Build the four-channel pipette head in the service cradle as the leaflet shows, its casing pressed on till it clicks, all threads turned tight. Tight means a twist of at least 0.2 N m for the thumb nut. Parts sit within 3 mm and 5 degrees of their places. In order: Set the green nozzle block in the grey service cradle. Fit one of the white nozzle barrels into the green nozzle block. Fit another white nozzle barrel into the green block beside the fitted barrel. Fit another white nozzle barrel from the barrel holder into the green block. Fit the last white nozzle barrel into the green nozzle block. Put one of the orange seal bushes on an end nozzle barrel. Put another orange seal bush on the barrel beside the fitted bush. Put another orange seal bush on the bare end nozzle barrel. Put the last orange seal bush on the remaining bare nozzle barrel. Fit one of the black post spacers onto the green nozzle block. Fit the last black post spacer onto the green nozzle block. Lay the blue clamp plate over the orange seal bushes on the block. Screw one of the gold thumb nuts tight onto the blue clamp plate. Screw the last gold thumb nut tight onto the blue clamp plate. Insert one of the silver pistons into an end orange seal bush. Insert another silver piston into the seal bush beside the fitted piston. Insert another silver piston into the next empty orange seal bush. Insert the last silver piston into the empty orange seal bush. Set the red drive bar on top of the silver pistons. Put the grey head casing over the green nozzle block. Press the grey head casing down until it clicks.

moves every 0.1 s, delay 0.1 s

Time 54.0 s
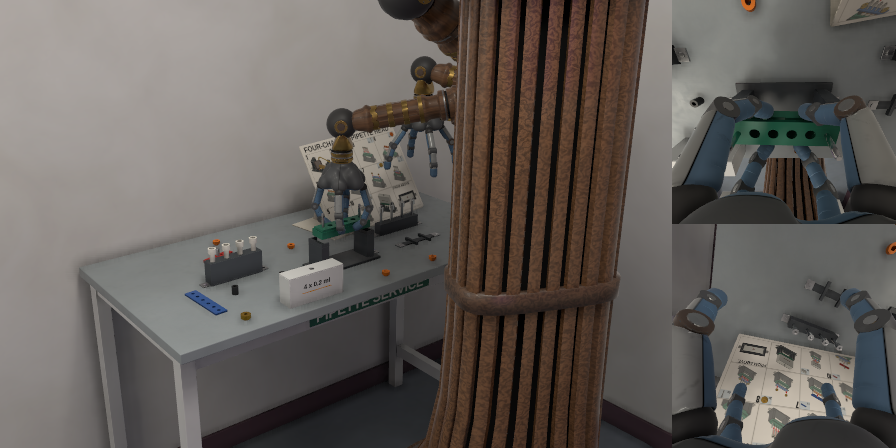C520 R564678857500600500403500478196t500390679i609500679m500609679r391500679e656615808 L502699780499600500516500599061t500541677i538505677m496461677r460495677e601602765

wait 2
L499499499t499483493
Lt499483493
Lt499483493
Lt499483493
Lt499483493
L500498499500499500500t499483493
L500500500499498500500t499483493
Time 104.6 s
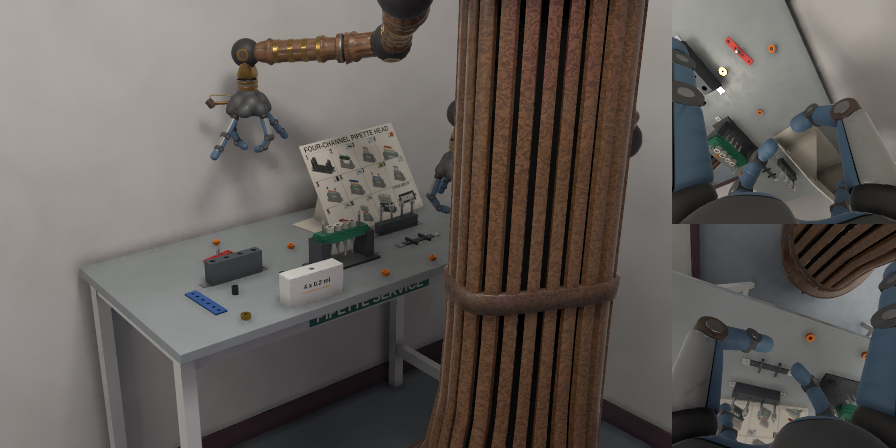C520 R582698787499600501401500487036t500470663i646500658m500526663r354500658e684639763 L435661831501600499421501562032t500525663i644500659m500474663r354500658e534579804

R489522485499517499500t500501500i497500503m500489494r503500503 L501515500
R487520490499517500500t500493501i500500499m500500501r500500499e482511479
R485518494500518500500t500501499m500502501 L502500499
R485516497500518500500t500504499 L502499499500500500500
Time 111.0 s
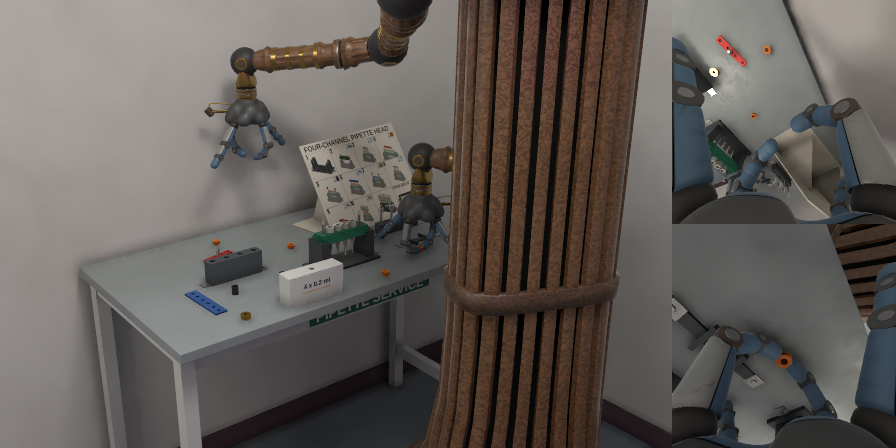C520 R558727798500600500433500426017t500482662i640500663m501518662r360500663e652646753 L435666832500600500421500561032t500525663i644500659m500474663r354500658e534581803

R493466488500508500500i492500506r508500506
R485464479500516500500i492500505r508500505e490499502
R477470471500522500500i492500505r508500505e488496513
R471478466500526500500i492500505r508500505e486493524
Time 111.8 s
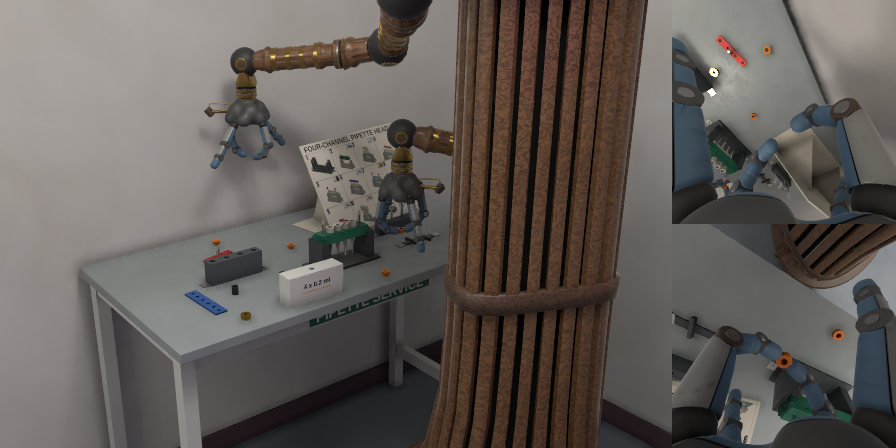C520 R539705779501600501404501474016t500482662i621500675m500518662r379500675e640641767 L435666832500600500421500561032t500525663i644500659m500474663r354500658e534581803

R462485485499524501500e463479535
R457484489499525501500i498500501r502500501e457473535
R451483494499526501500e450467535
R447482499500526502500e447467524
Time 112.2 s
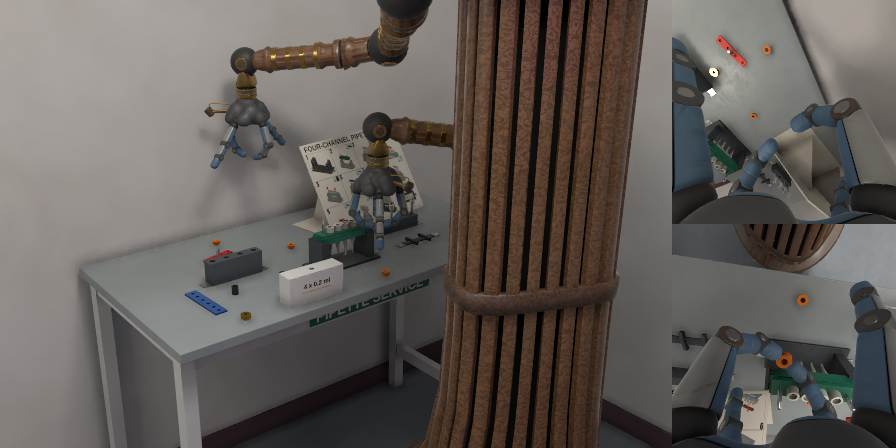C520 R521699773501600501401501511016t500482662i619500676m500518662r381500676e621630781 L435666832500600500421500561032t500525663i644500659m500474663r354500658e534581803

R447483501500525502500e448472508
R453486501499522502500e454477499
R460491501499518502500
R474501502500513502500
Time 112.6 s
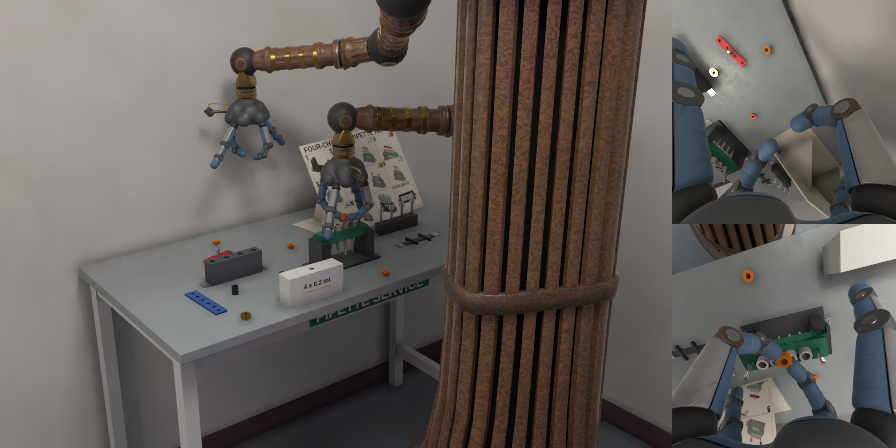C520 R499693774501600500411501545016t500482662i619500676m500518662r381500676e600619782 L434666832500600500421500561032t500525663i644500659m500474663r354500658e535581803

R487512501500507501500
R496513501500503501500
hold
hold
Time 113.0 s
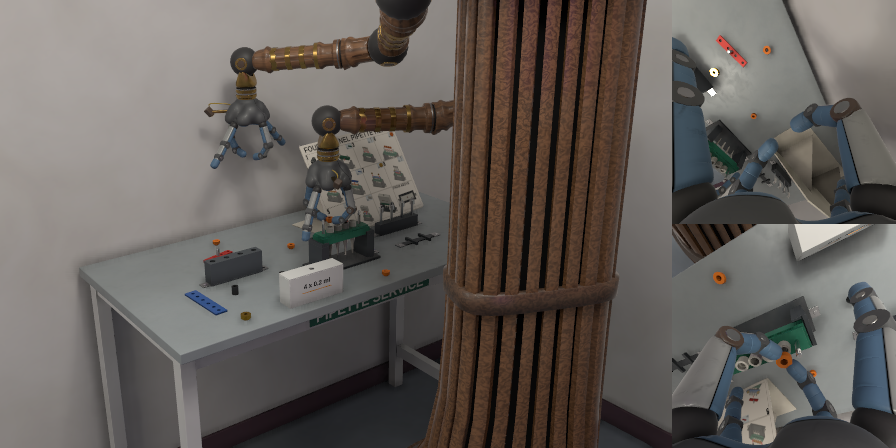C520 R493697774501600500416501554016t500482662i619500676m500518662r381500676e597618780 L435666832500600500421500561032t500525663i644500659m500474663r354500658e535581803

R501500499
hold
R501499499
hold
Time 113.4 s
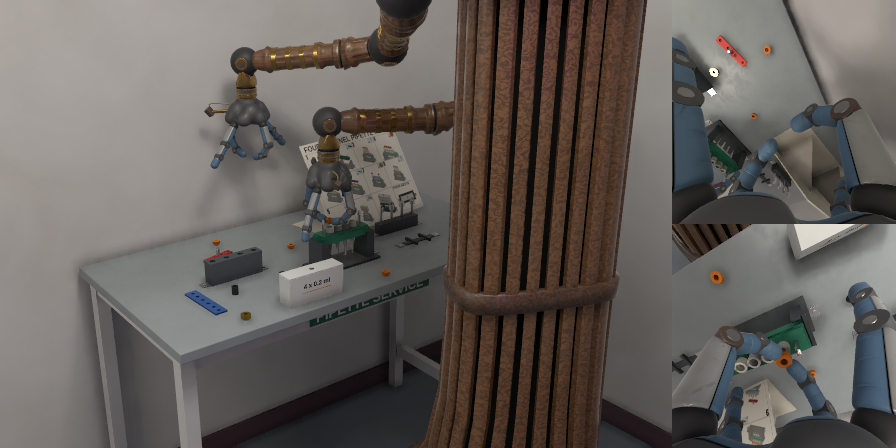C520 R493697774500600500416500554016t500482662i619500676m500518662r381500676e597618780 L434666831500600500421500561032t500525663i644500659m500474663r354500658e535581803

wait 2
R502500500
R502502500
R502504500
R501504499i499500500m498494497r501500500
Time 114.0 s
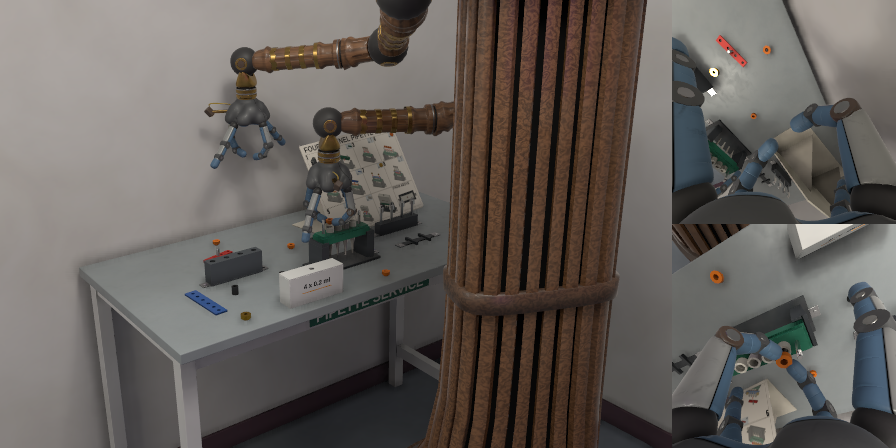C520 R493698775500600500416500554016t500482662i619500676m500518662r381500676e597619780 L435666832500600500421500561032t500525663i644500659m500474663r354500658e535581803

R501504499
R501505499
R502505499i498500501m500493496r502500501
R502503500
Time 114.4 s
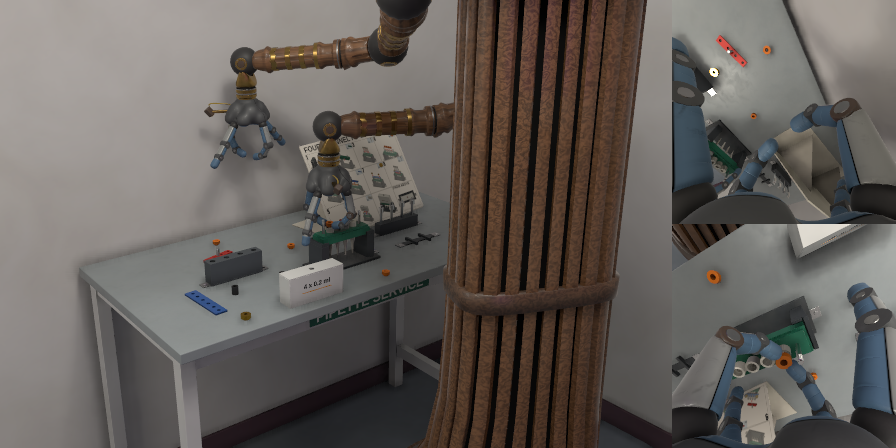C520 R493700775500600500416500554016t500483661i617500677m499518662r383500677e597619780 L435666831500600500421500561032t500525663i644500659m500474663r354500658e535581803

R501499500
R501498499
R501499499
hold
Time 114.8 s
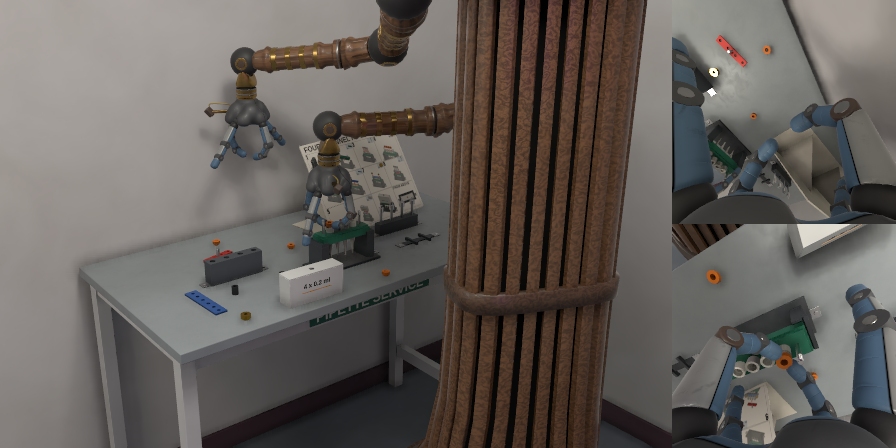C520 R493700775500600500416500554016t500483662i616500677m500518662r384500677e597619780 L434666832500600500421500561032t500525663i644500659m500474663r354500658e535581803

hold
hold
Rt500502499m500496498
Rt500501500m500499500
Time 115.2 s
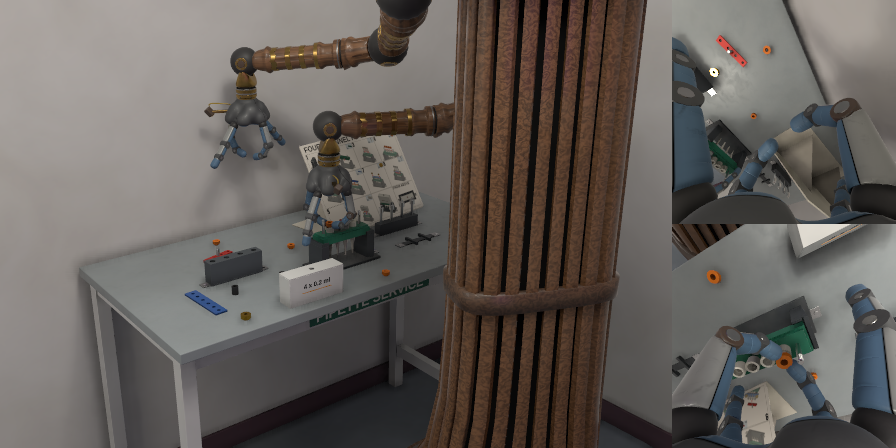C520 R493700775500600500416500554016t500483662i616500677m500518662r384500677e597619780 L435666831500600500421500561032t500525663i644500659m500474663r354500658e535581803

R501499499500499500500t500499500m500501500
Rt500498500m500502500
Rt500498499m500502499
R502498500t500497500m500503500
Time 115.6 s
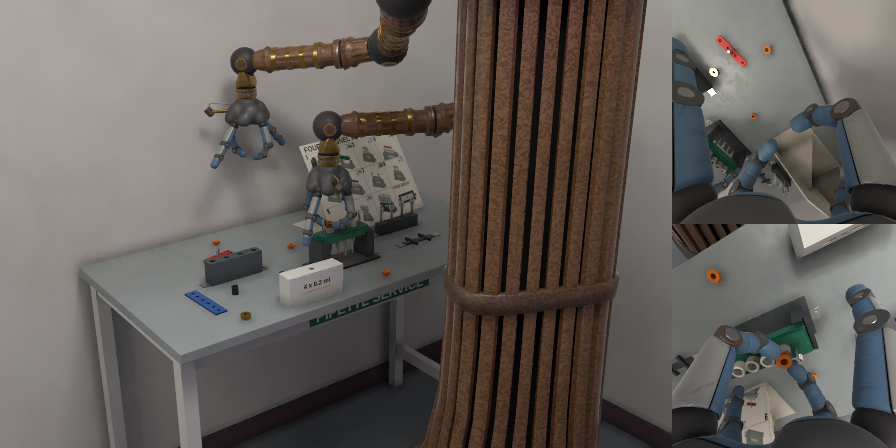C520 R493700775500600500415500553021t500480662i616500677m500520662r384500677e597619780 L435666832500600500421500561032t500525663i644500659m500474663r354500658e535581803

R502487500t500494500i511500494m500505500r489500494
R502474499500501500500i517500491r483500491
R506466497i521500487r479500487
R514465493500501500500t500499501i516500489r484500489
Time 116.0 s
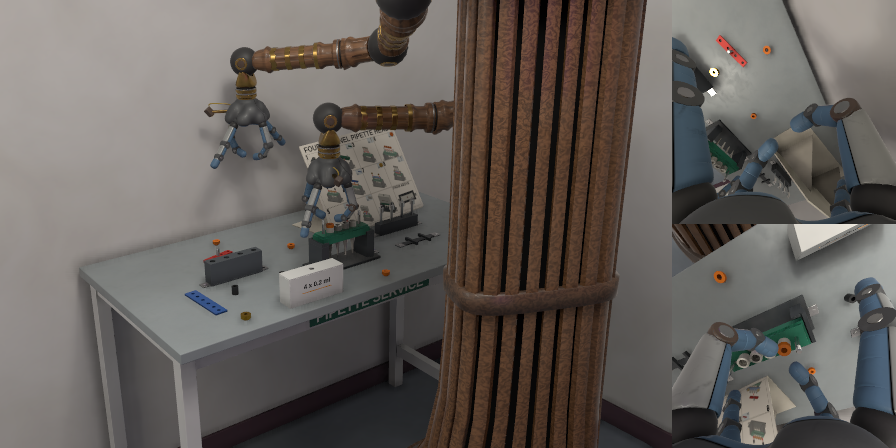C520 R494690774500600500416500554031t500475662i631500669m500525662r369500669e598619781 L434666832500600500421500561032t500525663i644500659m500474663r354500658e535581803

R525477488500502500500i513500490r487500490
R535492484500502500500i509500493r491500493e528518498
R544508480500502499500i506500495r494500495e536524492
R547517478500503499500e540527485
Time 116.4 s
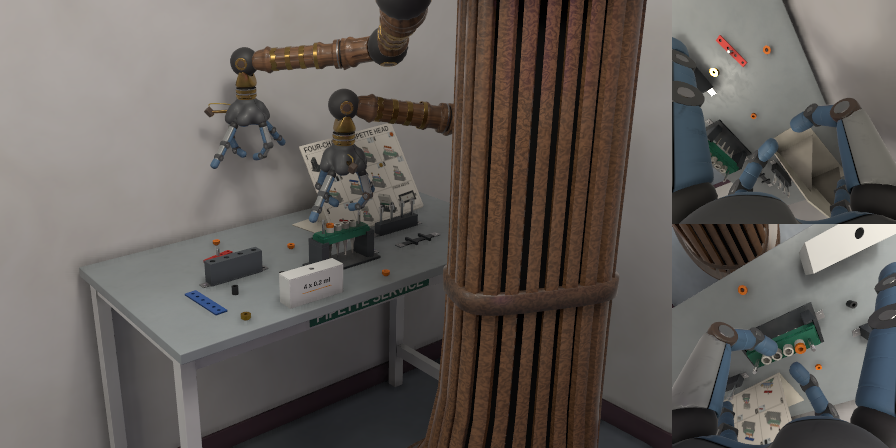C520 R507686768499600500417499556031t500474663i645500658m500525662r355500658e611627780 L435666832500600500421500561032t500525663i644500659m500474663r354500658e535581803

R546524478500503499500
R543530479500503499500i502500498r498500498
R536537482500502499500
R529543485500502499500
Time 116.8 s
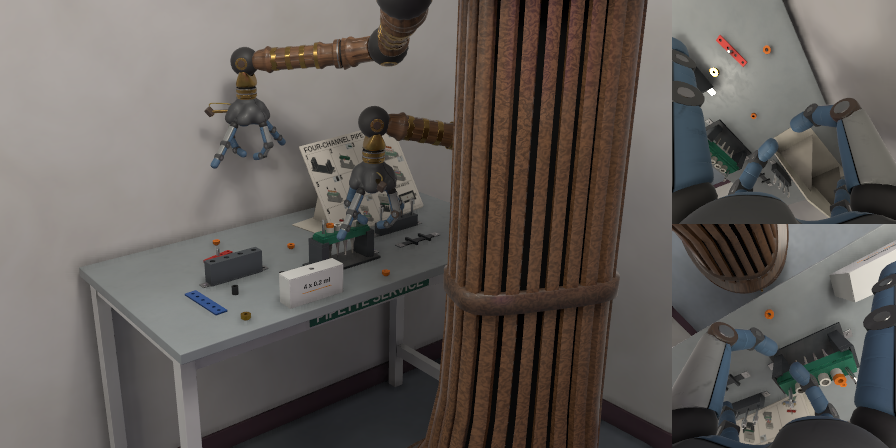C520 R525698760499600500420499560031t500474663i644500660m500525662r357500660e629639768 L435666831500600500421500561032t500525663i644500659m500474663r354500658e534581803

R520548490e519512479
R512548494e511506487
R506539498e504502493
R502528499e500501497
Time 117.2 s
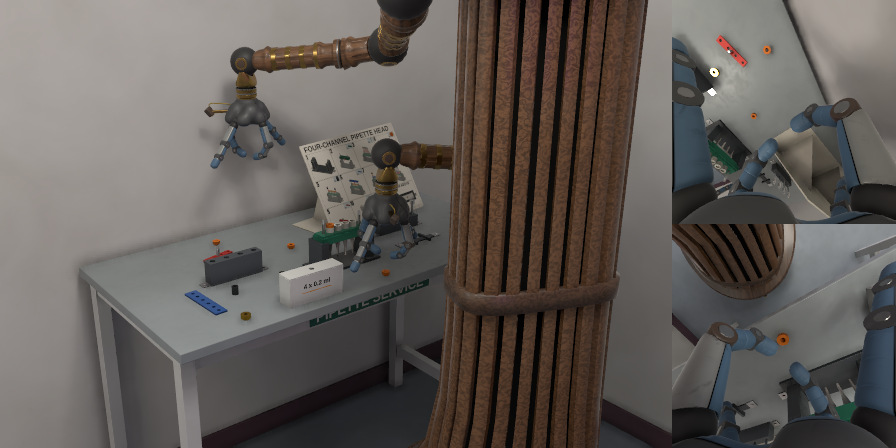C520 R531718757500600500420500561031t500474663i644500660m500525662r357500660e635642760 L434666832500600500421500561032t500525663i644500659m500474663r354500658e534581803

R501514499e499500500
hold
hold
hold
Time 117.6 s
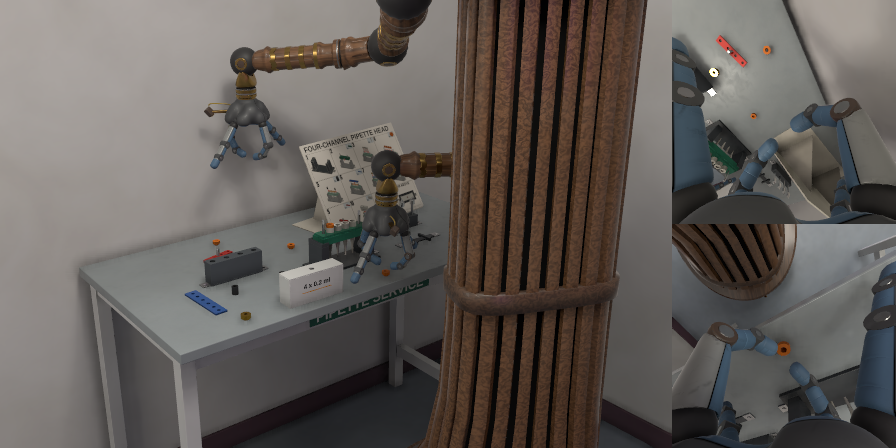C520 R531722757500600500420500561031t500474663i644500660m500525662r357500660e635643760 L435666832500600500421500561032t500525663i644500659m500474663r354500658e534581803

hold
R501506499
R501512499
R501513499
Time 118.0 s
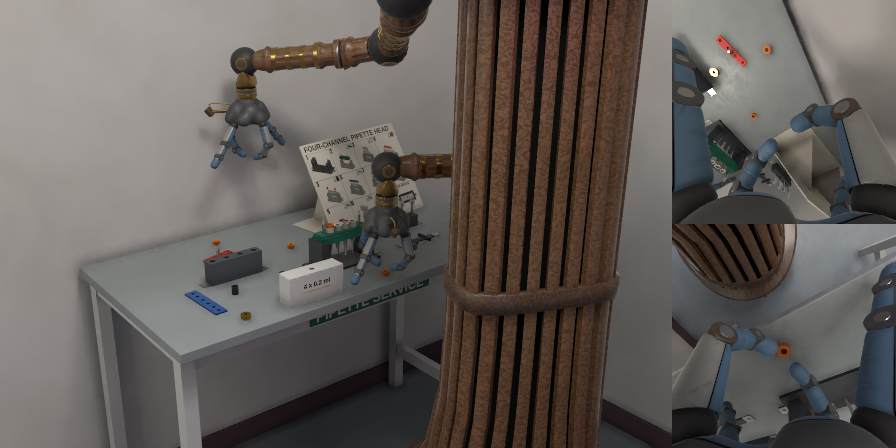C520 R531725757500600500420500561031t500474663i644500660m500525662r357500660e634643760 L435666832500600500421500561032t500525663i644500659m500474663r354500658e534581803

R502511499
R502507499
hold
R501499499
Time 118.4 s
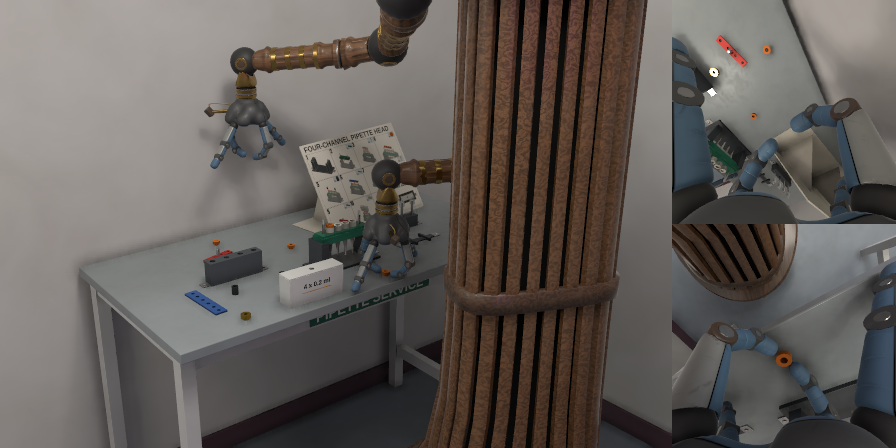C520 R531728757500600500420500561031t500474663i644500660m500525662r357500660e634643759 L435666832500600500421500561032t500525663i644500659m500474663r354500658e534581803

hold
Rt500503500i502500498m500498501
Rt500505500m500496501
Rt500505500m500495500
Rt500505500m500494500
Rt500505500m500494500
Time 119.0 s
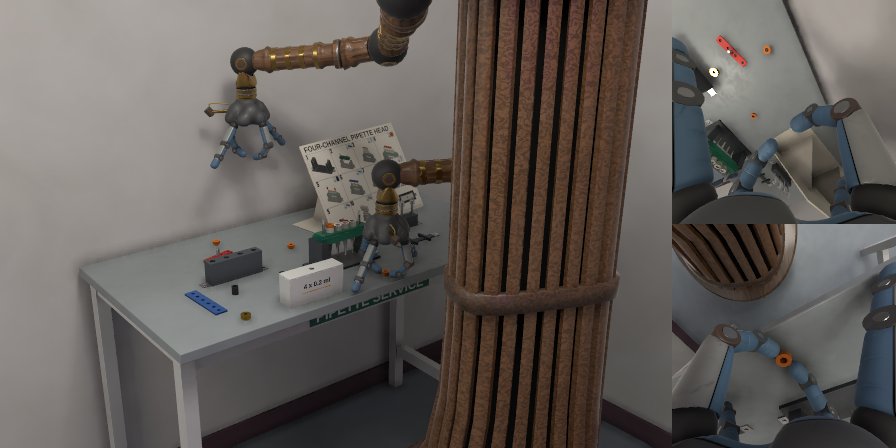C520 R531728757500600500420500561022t500479663i643500660m500521663r357500660e634643759 L435666832500600500421500561032t500525663i644500659m500474663r354500658e534581803

Rt500505500m500495500
Rt500501499m500498498r498500498
Rt500502497i501500499m500495495r500500499
Rt500504495i496500503m500492493r504500503
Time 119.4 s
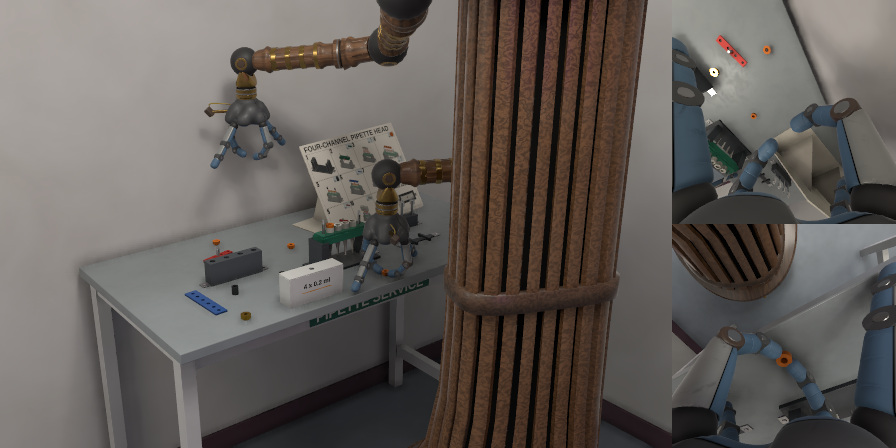C520 R531728757500600500420500561018t500482664i643500660m500519664r357500660e634643759 L435666832500600500421500561032t500525663i644500659m500474663r354500658e534581803

Rt500505496i493500506r507500505
Ri492500506m501493496r506500505
Ri494500504r504500503
R501498499i495500504r504500502
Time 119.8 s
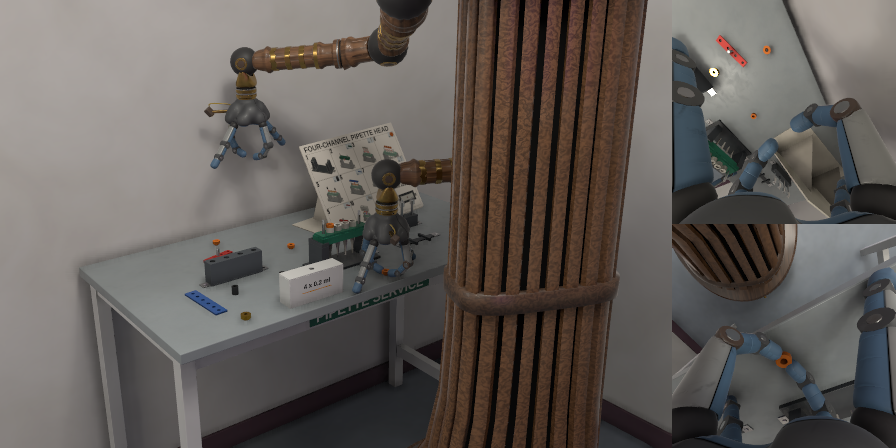C520 R531728757500600500420500561016t500482662i635500667m500518662r366500668e634643759 L435666832500600500421500561032t500525663i644500659m500474663r354500658e534581803

R501488499i493500505m500493496r504500503
R501475499i493500505r505500503
R501461499i497500502r506500504e501498507
R500453501r502500501e498496512
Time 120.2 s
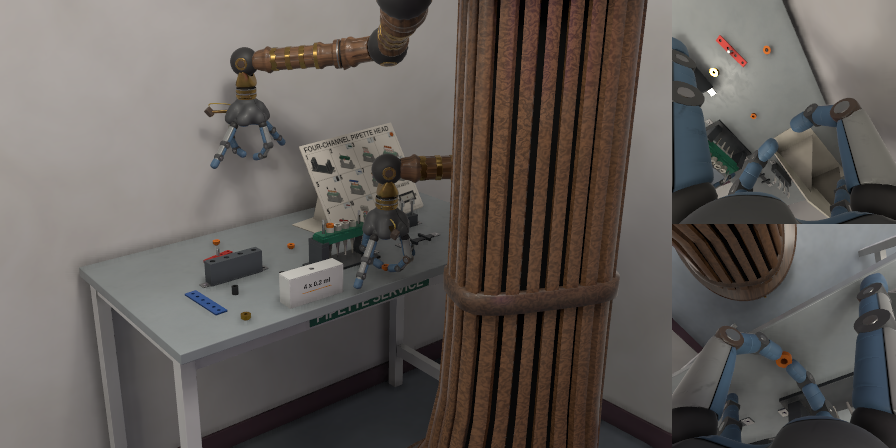C520 R531720756500600500420500561016t500482662i628500672m500518662r371500671e635643760 L435666832500600500421500561032t500525663i644500659m500474663r354500658e534581803

R494452505500502500500e490492518
R485457510500504500500
R473469519500506499500
R463480525500508499500
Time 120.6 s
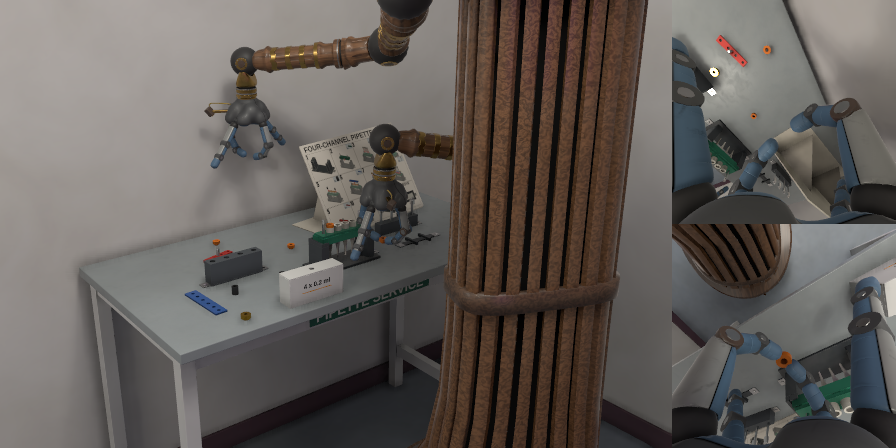C520 R526701760499600500423499564016t500482662i626500673m500518662r376500674e628638768 L435666831500600500421500561032t500525663i644500659m500474663r354500658e534581803

R458487528500510500500
R457490528500510501500
R461491526500509501500
R467493522500508501500
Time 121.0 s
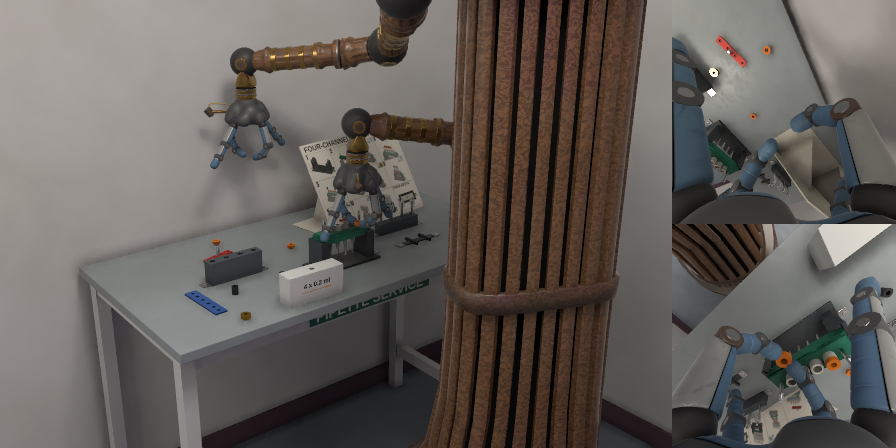C520 R508696772501600500433500574016t500482662i626500673m500518662r376500674e609627777 L434666832500600500421500561032t500525663i644500659m500474663r354500658e535581803

R477499515500506502500
R488505509500504502500
R496505504e495495504
R500502502
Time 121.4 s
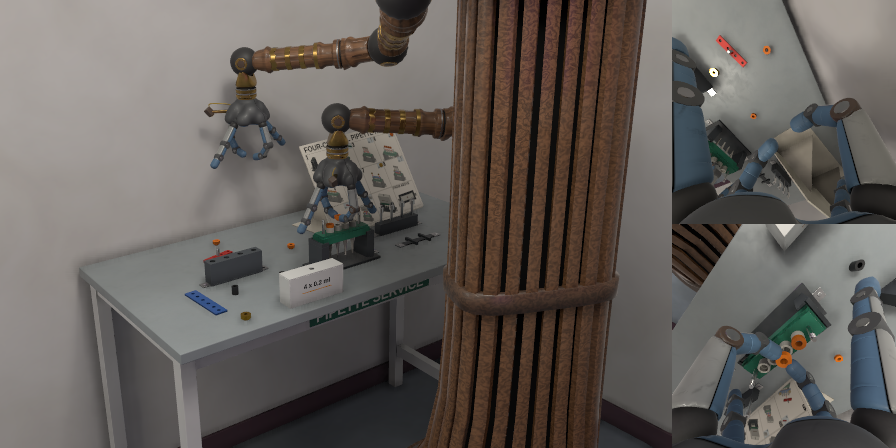C520 R499696778500600500439501579016t500482662i626500673m500518662r376500674e603623779 L435666831500600500421500561032t500525663i644500659m500474663r354500658e535581803

hold
hold
hold
hold
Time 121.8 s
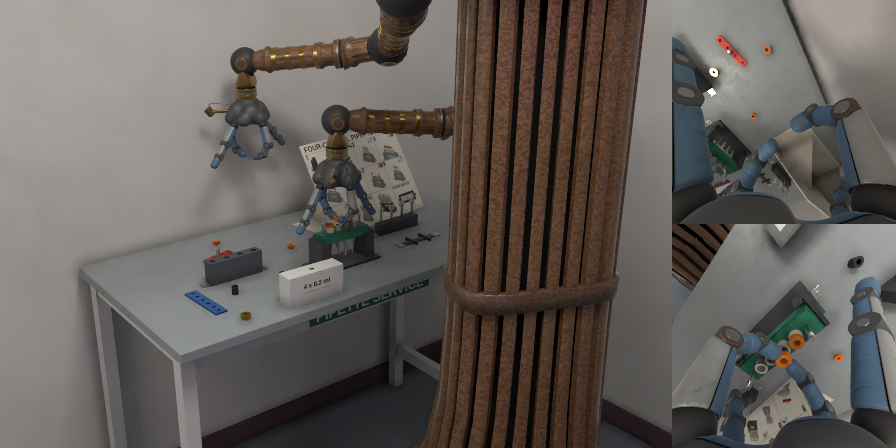C520 R498697779500600500439500579016t500482662i626500673m500518662r376500674e603623779 L435666832500600500421500561032t500525663i644500659m500474663r354500658e535581803

R501501499
R501504499
R502505499
R502505499
R502505500
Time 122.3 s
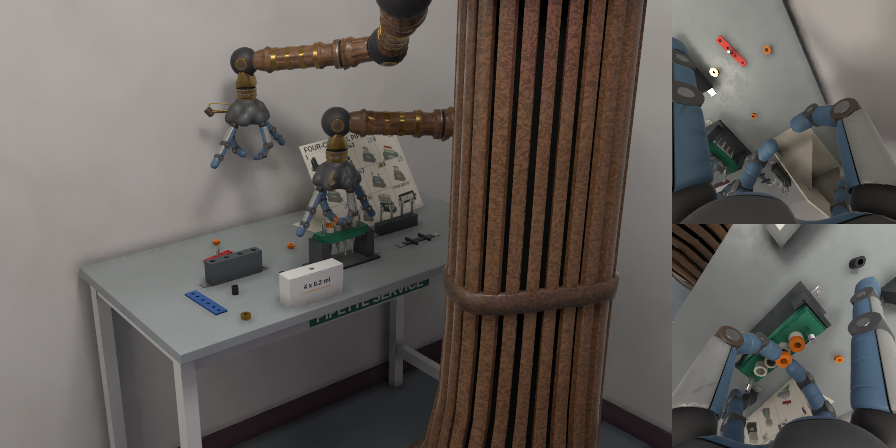C520 R498699778500600500439500579016t500482662i626500673m500518662r376500674e603623779 L435666832500600500421500561032t500525663i644500659m500474663r354500658e535581803

R501505500
R501504499
hold
R501499500
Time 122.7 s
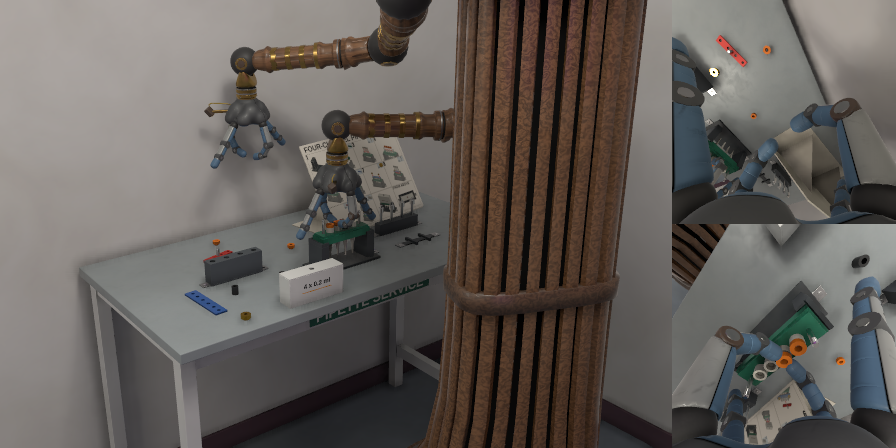C520 R499700778500600500439500579015t500483660i626500673m499518663r376500674e603623778 L435666831500600500421500561032t500525663i644500659m500474663r354500658e535581803

R501498500
Rt500503499i503500498m501492495
hold
hold
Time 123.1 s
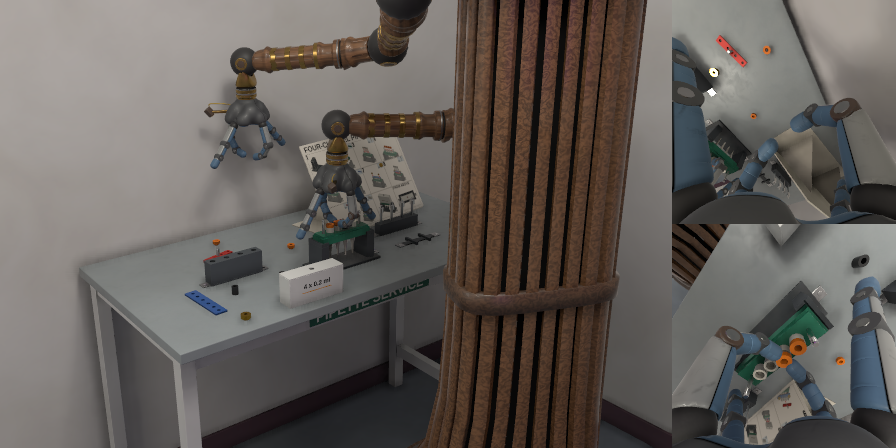C520 R498700779500600500439500579016t500483661i626500673m500518663r376500674e603623778 L434666832500600500421500561032t500525663i644500659m500474663r354500658e535581803

hold
Rt500502499i502500499m501496497r497500498
Rt500501500i501500500m500499500r499500500
Rt500499500m500501500
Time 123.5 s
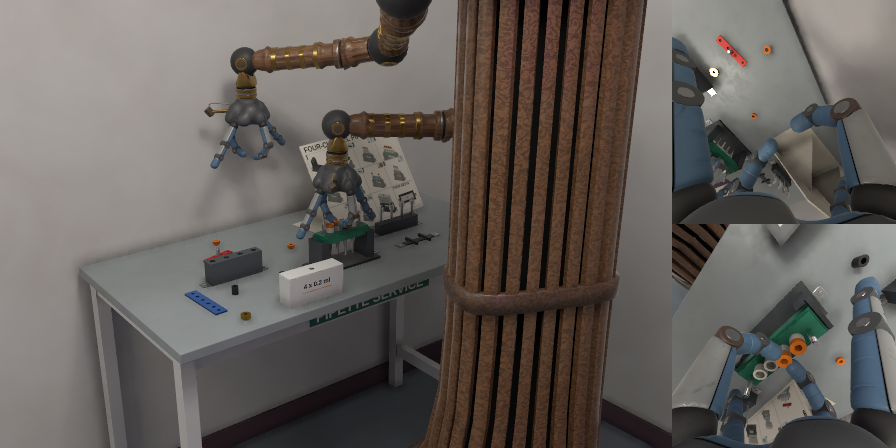C520 R499700779500600500439500579016t500483661i627500673m500518663r377500675e603623778 L435666832500600500421500561032t500525663i644500659m500474663r354500658e535581803

Rt500498500i499500501m500501500
Rt500497500m500502499r499500500
R501498499t500497500m500502499
R501487499t500494501i510500493m500506500r491500494
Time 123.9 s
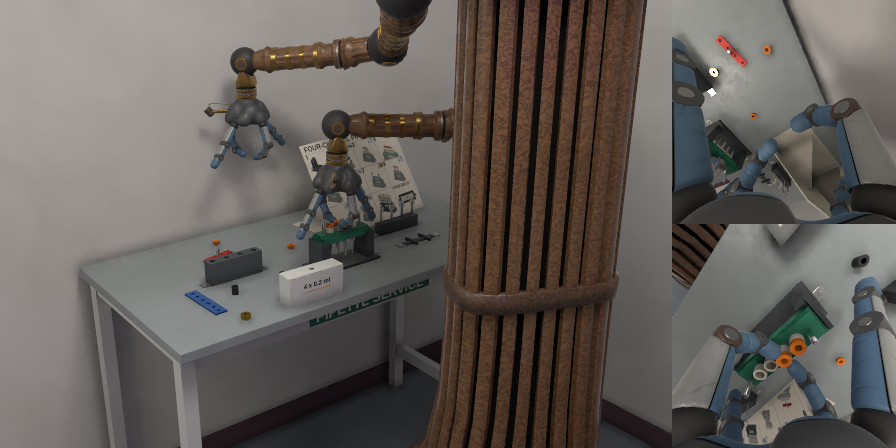C520 R499700779500600500439500579021t500480662i625500673m500520663r375500674e603623778 L435666832500600500421500561032t500525663i644500659m500474663r354500658e535581803

R503475500i515500490
R512469503i514500490r485500489
R522471506i509500493r490500492
R536482510i506500495r492500494
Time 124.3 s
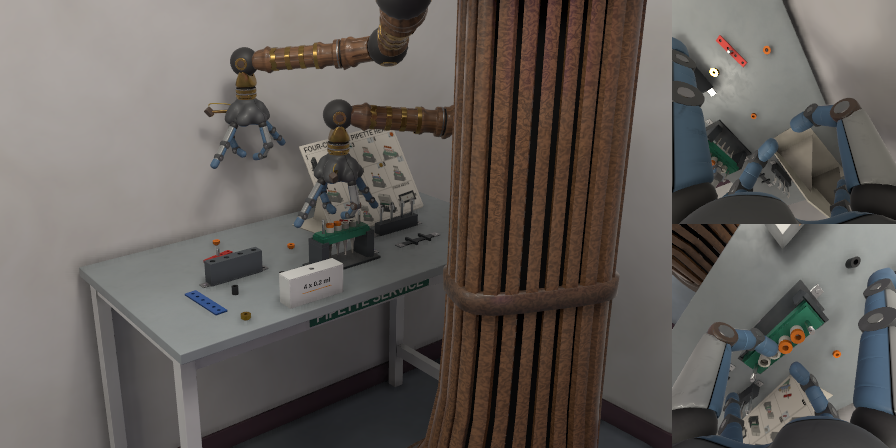C520 R501690780499600500439499579031t500475663i639500664m500526663r367500668e608625781 L434666831500600500421500561032t500525663i644500659m500474663r354500658e535581803

R547493513i505500495r494500495e539516502
R553498515i504500496r488500490
R554499516i504500497
R553501515i503500497
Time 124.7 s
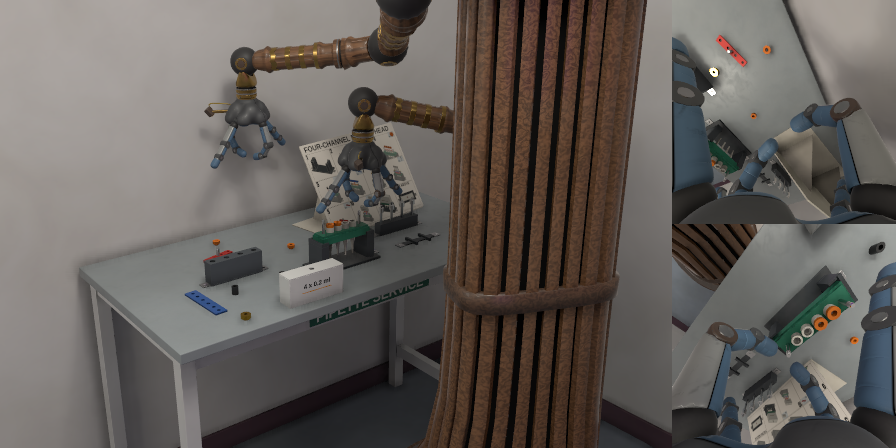C520 R521686786498600500439499579032t500475663i641500662m500526663r359500662e628634778 L435666832500600500421500561032t500525663i644500659m500474663r354500658e535581803

R552501515500500498500i504500496r497500497 L501497499
R552501515i502500498e532519470 L501488498
R552501515e525521454 L502477497500501500500
R553501515e520518451 L508474493500506500500
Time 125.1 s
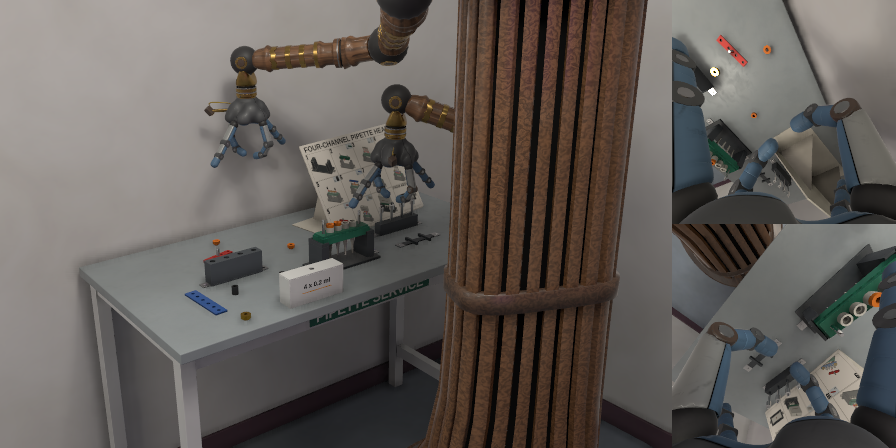C520 R543686793498600500439499579032t500475663i646500658m500526663r354500658e643643762 L435663831500600500421500561032t500525663i644500659m500474663r354500658e535579804

R553500515 L514478487500511500500
R553500515 L521492479500518500500
R552501514 L527505472500525500500
R552501514 L532515467499528500500
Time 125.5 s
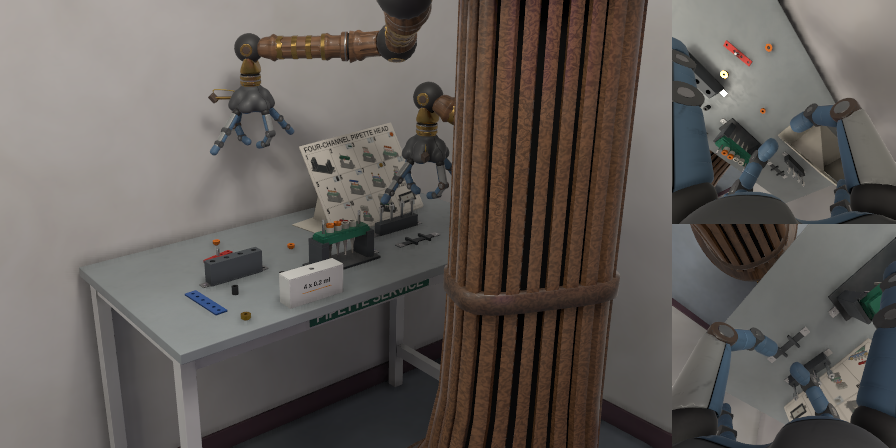C520 R565686800498600499439499579032t500475663i646500657m500526663r354500657e647648739 L441657825500600501436500577032t500525663i644500659m500474663r354500658e545582802

R552501515 L534520466499528500500
R552501515 L534526469500525500500
R551501514 L532532474500521500500e529527478
R543500512 L526538482499513500500
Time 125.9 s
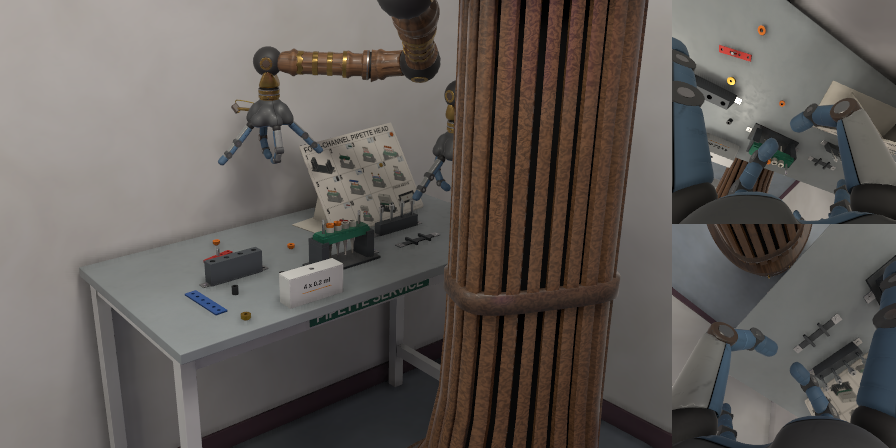C520 R587686806498600499439499579032t500475663i646500657m500526663r354500657e642648722 L455667811499600501471499596032t500525663i644500659m500474663r354500658e560596793

R533500510e495499493 L520544491
R520501506 L514549496
L509551498
L506552498
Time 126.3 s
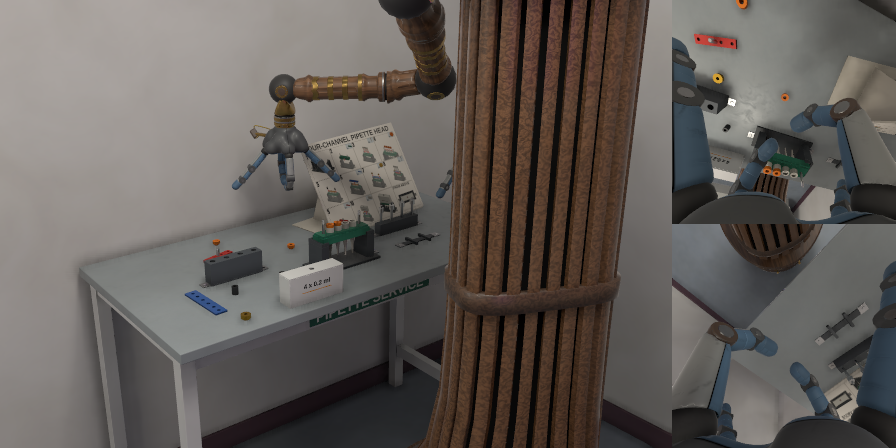C520 R600686810499600500439500579032t500475663i646500657m500526663r354500657e640648719 L463687807499600500478500598032t500525663i644500659m500474663r354500658e564604785

L504551498
L503550498
R501499499 L502549498501500500500
L501541499
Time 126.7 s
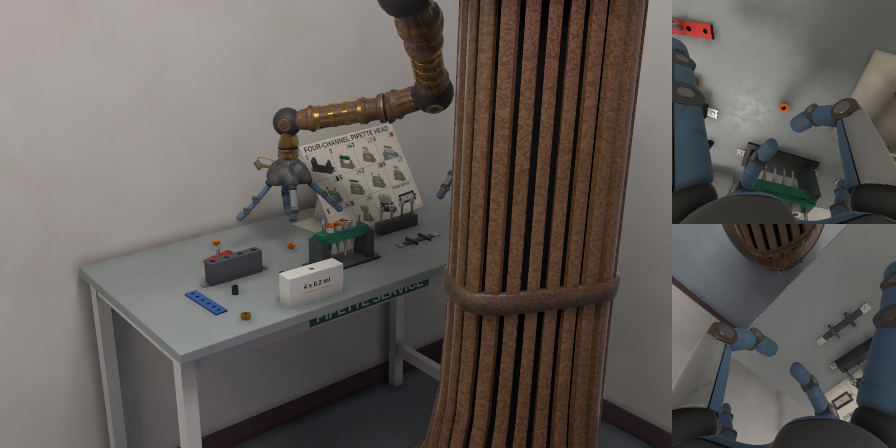C520 R599686810500600500439500579032t500475663i646500657m500526663r354500657e640648719 L465710807500600499478501598032t500525663i644500659m500474663r354500658e561612780

L501530499
L501517499
L501506499
hold
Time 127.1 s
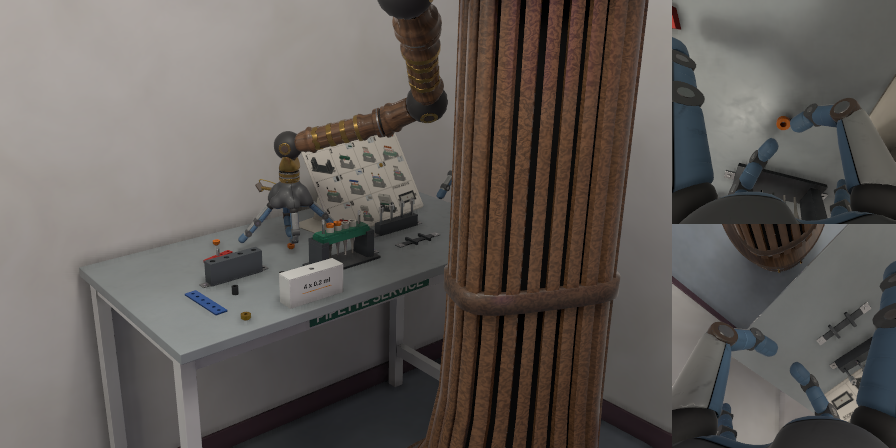C520 R599686810500600500439500579032t500475663i646500657m500526663r354500657e640648719 L465722807500600500478500598032t500525663i644500659m500474663r354500658e558615778

hold
hold
hold
hold
L500506499
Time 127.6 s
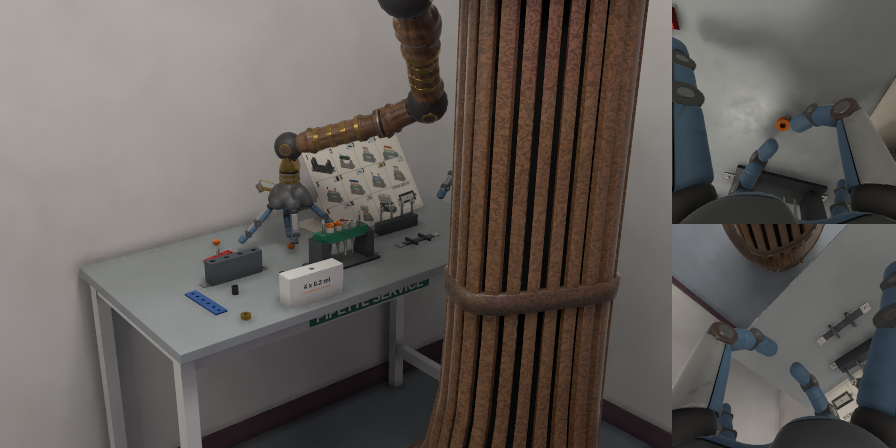C520 R599686810500600500439500579032t500475663i646500657m500526663r354500657e640648719 L465722807500600500478500598032t500525663i644500659m500474663r354500658e558615778

L499513499
L499515499
L500513499
L501508499
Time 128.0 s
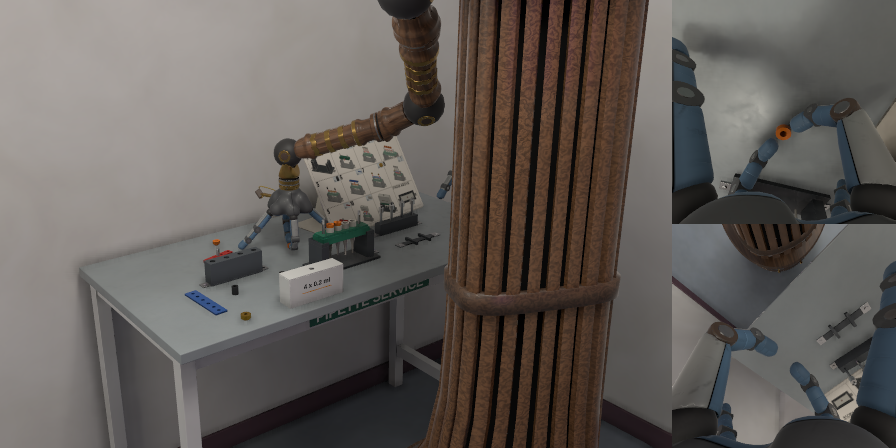C520 R599686810500600500439500579032t500475663i646500657m500526663r354500657e640648719 L464728807500600500478500598032t500525663i644500659m500474663r354500658e556617777

hold
Lt500501501
hold
Lm500500501
L500500499
L500501499
hold
Lt500501501
hold
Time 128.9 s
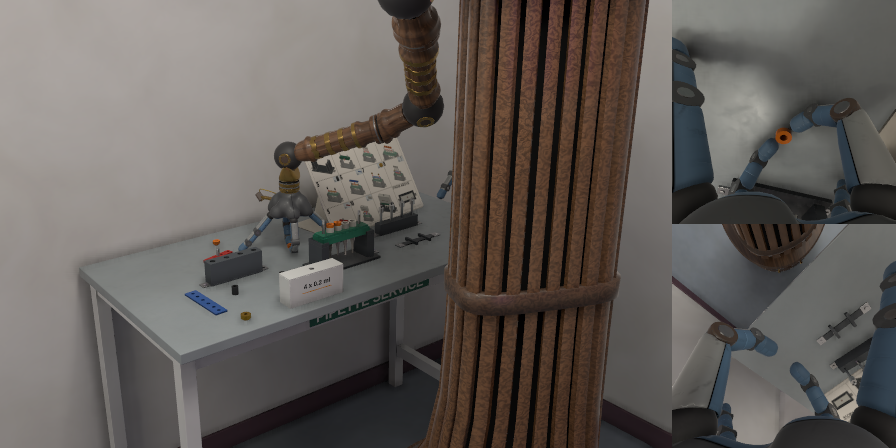C520 R599686810500600500439500579032t500475663i646500657m500526663r354500657e640648719 L464728807500600500478500598031t500525663i644500659m500475663r354500658e555617776

Lt500502501
Lt500498500i502500498m501502500
L500499500t500496500m500505500
L500497500
L500496499t500496500m500505500
L501497499t500495500m500505500
Lm500505500
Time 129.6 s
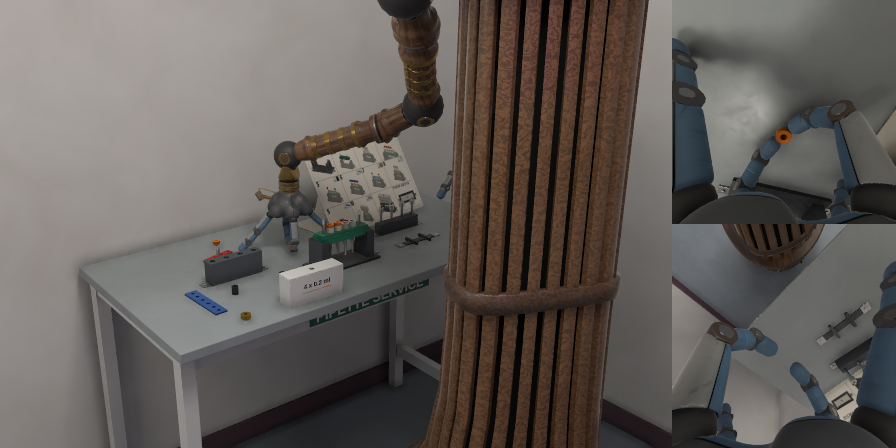C520 R599686810500600500439500579032t500475663i646500657m500526663r354500657e640648719 L464728807500600500478500598021t500521663i643500660m500480663r354500658e556617777

Lt500500499m500501500
Lt500499498i501500499m500504497r502500501
Lt500496496i498500502m500507494r505500505
Li493500505m500508494r508500506
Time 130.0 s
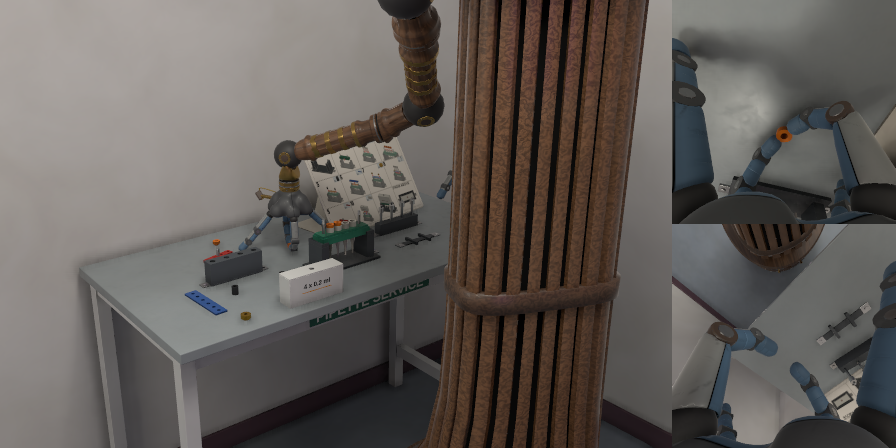C520 R599686810500600500439500579032t500475663i646500657m500526663r354500657e640648719 L464728807500600500478500598019t500520662i642500661m500482663r356500659e556616777

Li492500507m500506495r508500506
R501499499 L501497499i492500506m500506496r508500506
R502497500 L501494499t500495498i495500503r508500506
R503495500 L501491499i495500503r508500505
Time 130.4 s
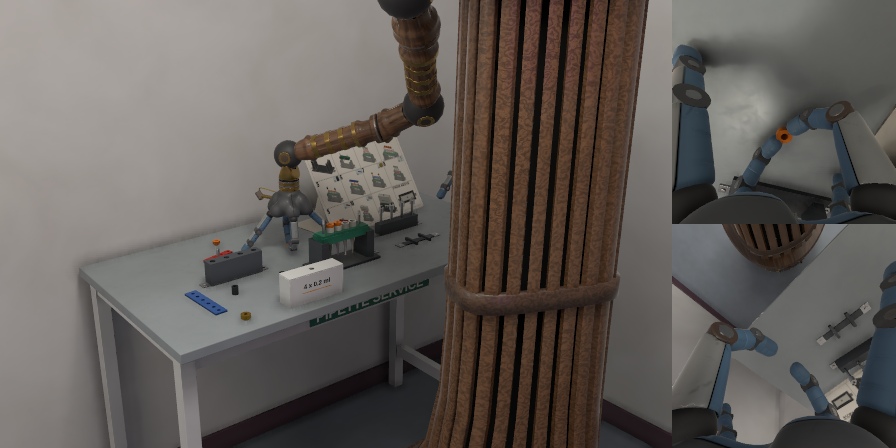C520 R599686810500600500439500579032t500475663i646500657m500526663r354500657e640648720 L464727807500600500478500598017t500519662i633500668m501483661r365500666e556616777

R504495500 L500490499i495500503m499506497r508500505
R505496498e490499497 L500491499t500496497i493500504r508500505
R505496499e479497493 L500491499i493500504r508500505
R504494502e474495494 L501487499t500495497i494500503r509500505
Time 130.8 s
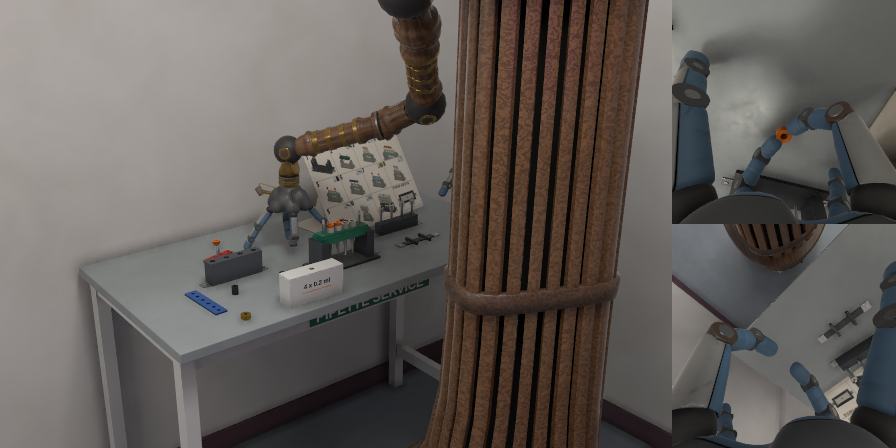C520 R601684810500600500439500579032t500475663i646500657m500526663r354500657e635647718 L464723807500600500478500598017t500518662i626500673m501482662r375500672e558615778

R514497507e481496499 L503473498i495500502
R527502512e495499504 L506458497
R539506516e506502509 L516453493i496500502r503500501
R542507517e510503511 L526456489499499499500i496500502
